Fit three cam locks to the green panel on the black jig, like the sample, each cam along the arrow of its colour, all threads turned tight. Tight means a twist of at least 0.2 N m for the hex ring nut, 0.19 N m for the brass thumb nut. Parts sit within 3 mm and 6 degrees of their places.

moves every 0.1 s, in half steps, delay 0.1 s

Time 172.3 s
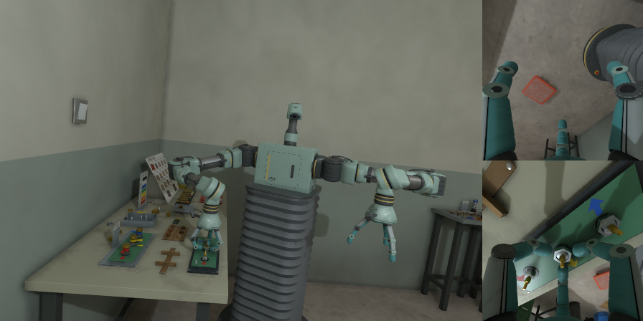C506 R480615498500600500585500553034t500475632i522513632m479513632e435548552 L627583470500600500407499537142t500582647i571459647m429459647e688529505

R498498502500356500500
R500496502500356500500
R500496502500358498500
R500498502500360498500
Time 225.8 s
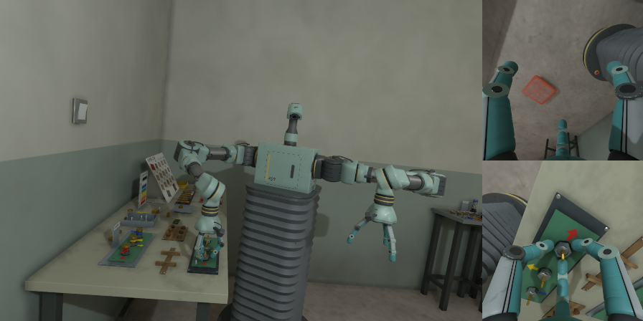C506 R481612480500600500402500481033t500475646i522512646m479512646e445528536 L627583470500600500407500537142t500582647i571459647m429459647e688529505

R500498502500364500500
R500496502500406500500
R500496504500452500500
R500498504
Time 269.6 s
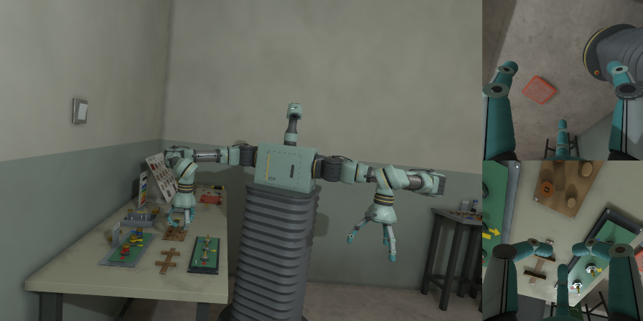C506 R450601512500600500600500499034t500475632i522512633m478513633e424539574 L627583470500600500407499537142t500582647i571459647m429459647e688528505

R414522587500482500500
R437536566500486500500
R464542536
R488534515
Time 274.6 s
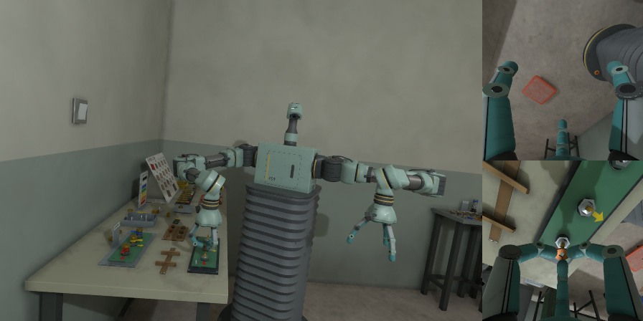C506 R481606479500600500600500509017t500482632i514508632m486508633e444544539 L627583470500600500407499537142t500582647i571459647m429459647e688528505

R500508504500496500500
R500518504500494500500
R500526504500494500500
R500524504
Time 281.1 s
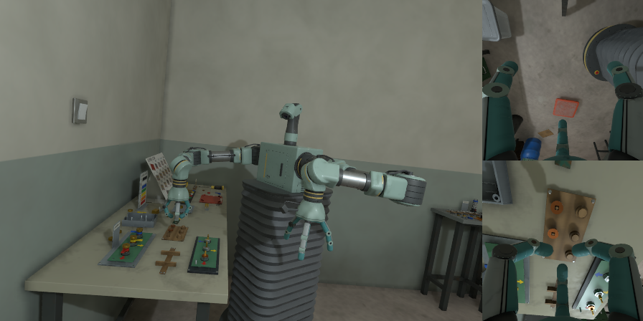C506 R439604538500600500598500478032t500475632i521512633m479512632e440540608 L562583454500600500439499579142t500582647i571459647m429459647e633528453

R481530510500456500500
R493522505500478500500
hold
hold
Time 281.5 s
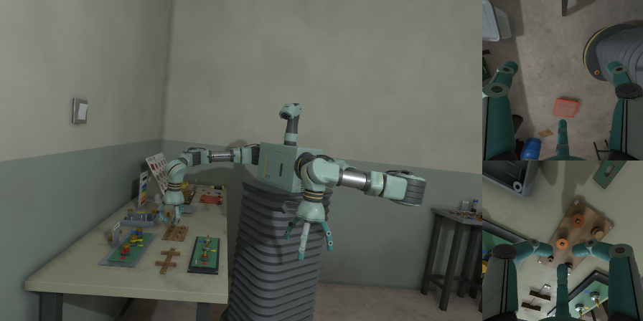C506 R435609540501600500600499509032t500475632i521512633m479512632e440541610 L562583454500600500439500579142t500582647i571459647m429459647e633528453

hold
R502518502498500502500
R502538502
R502548504
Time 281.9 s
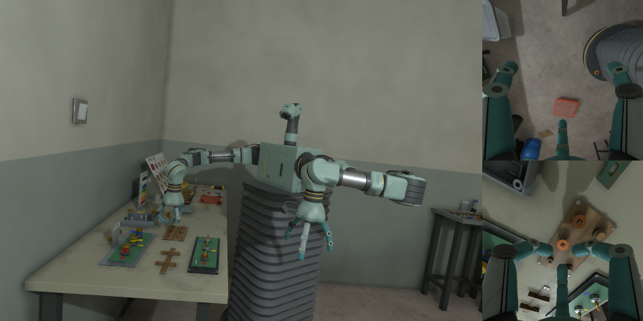C506 R435611539500600500600500510032t500475632i521512633m479512632e440542610 L562583454500600500439499579142t500582647i571459647m429459647e633528453

R500540502
R500522502
R502510502
hold
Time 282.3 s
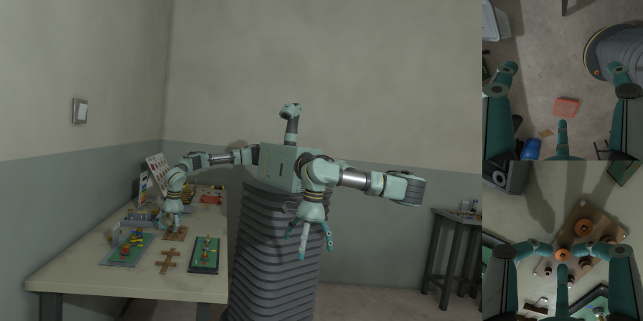C506 R435618539500600500600500510032t500475632i521512633m479512632e441547609 L562583454500600500439499579142t500582647i571459647m429459647e633528453

hold
hold
Rt500505500i496498500m503499500
Rm504498500
Rt500505500i496498500
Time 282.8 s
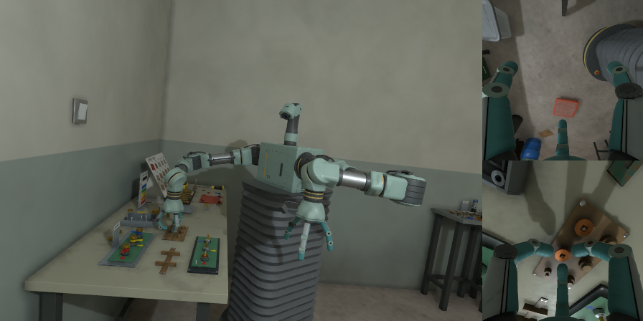C506 R435618539500600499600500510029t500478632i520511633m480511632e441547609 L562583454500600500439500579142t500582647i571459647m429459647e633528453

Rt500504500i496497500m504498500
Rt500503500i496497500m504498500
Rt500503500i496497500m504498500
Rt500504500i495498500m504498500
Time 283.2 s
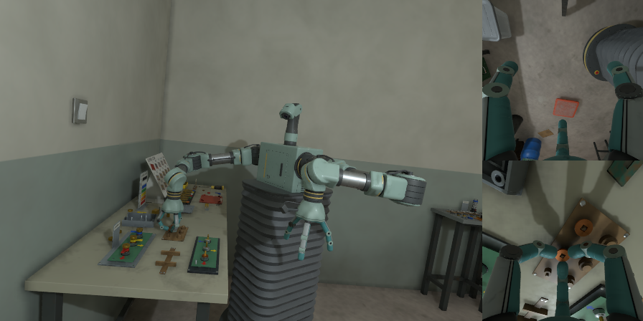C506 R435618539500600499600500510019t500482633i515508633m485509632e441547609 L562583454500600500439499579142t500582647i571459647m429459647e633528453

Rt500500499i498499498m501499499
Rt500502498i495498496m504498497
hold
R500496502i497498498
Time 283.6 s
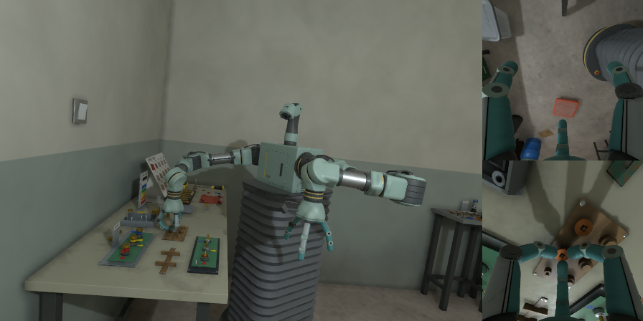C506 R435618539500600499600500510017t500483632i514508632m486508632e441547609 L562583454500600500439499579142t500582647i571459647m429459647e633528453

R500480502
R502458502
R506426499
R517408490
R544420463
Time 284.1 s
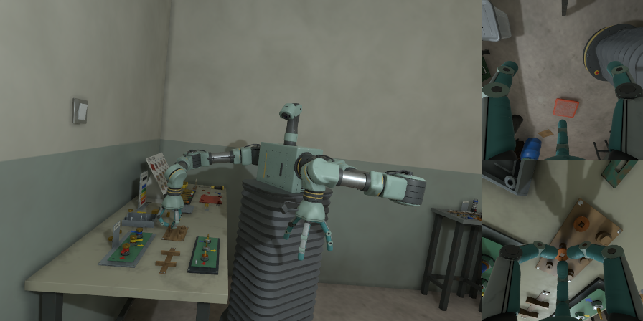C506 R435612539500600500600500510017t500483632i514508632m486508632e440543610 L562583454500600500439500579142t500582647i571459647m429459647e633528453

R575450438
R597480418
R602492413
R604496411500502500500
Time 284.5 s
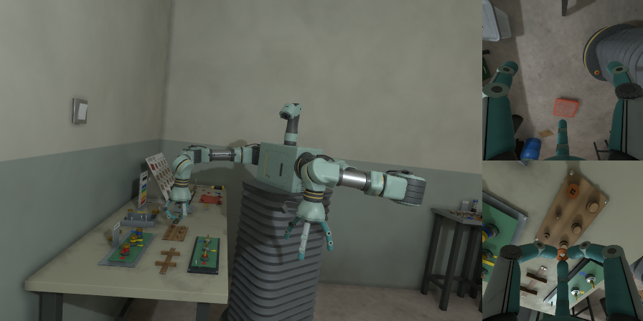C506 R446601530500600499600500510017t500483632i514508632m486508632e441537600 L562583454500600500439500579142t500582647i571459647m429459647e633528453

R604498413
R604498413
R602498414
R595502420
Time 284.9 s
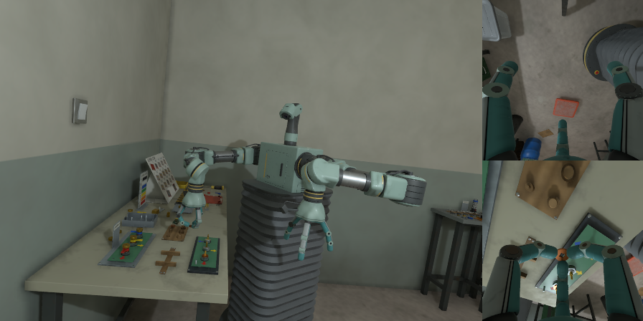C506 R464601513500600500600500509017t500483632i514508632m486508632e448538582 L562583454500600500439500579142t500582647i571459647m429459647e633528453

R582508430
R557518454
R531522475
R511518493
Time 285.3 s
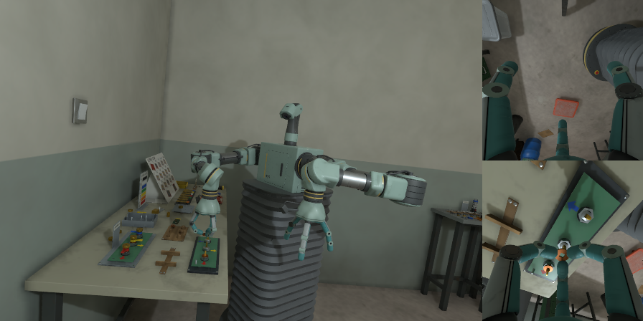C506 R479603500500600500600500509017t500483632i514508632m486508632e458540567 L562583454500600500439499579142t500582647i571459647m429459647e632528453

hold
hold
Rm503497497
hold
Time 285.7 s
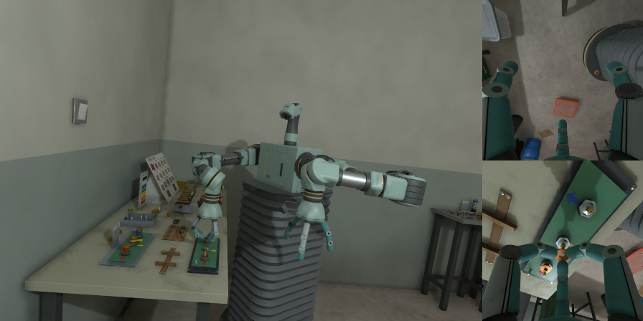C506 R480606498500600500600500509017t500483632i514508632m486508632e459542566 L562583454500600500439500579142t500582647i571459647m429459647e632528453

R502498502500502498500
R504508504500504498500
R504518504500506500500
R504524504
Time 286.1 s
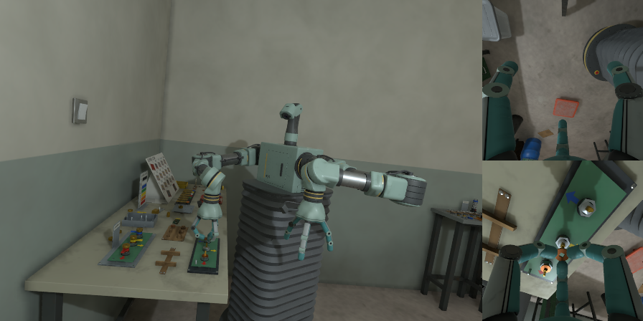C506 R480606498501600500600499508017t500483632i514508632m485508631e459542566 L562583454500600500439499579142t500582647i571459647m429459647e632528453

R502522502
R502514502
hold
hold
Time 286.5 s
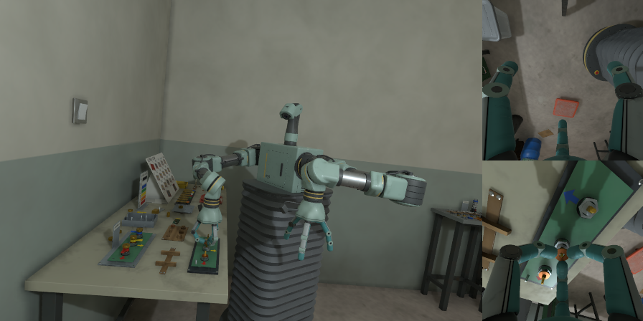C506 R480610498500600500600500506017t500482632i514508632m485508631e460545566 L562583454500600500439499579142t500582647i571459647m429459647e632528453

R500498504
Rt500503498i498497498m503498499
hold
hold
R500502504500498500500
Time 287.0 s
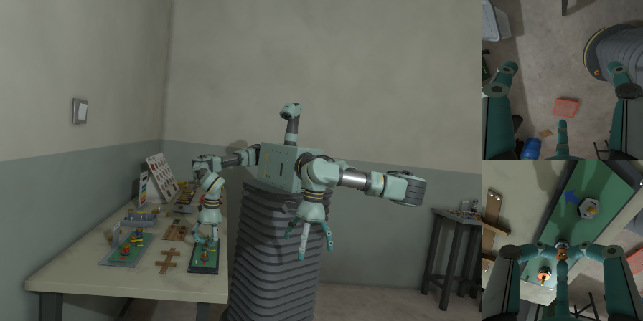C506 R480611498500600500600500506017t500482632i514508632m486508632e460545566 L562583454500600500439499579142t500582647i571459647m429459647e632528453

R500508504
R500514504
R500516502
hold
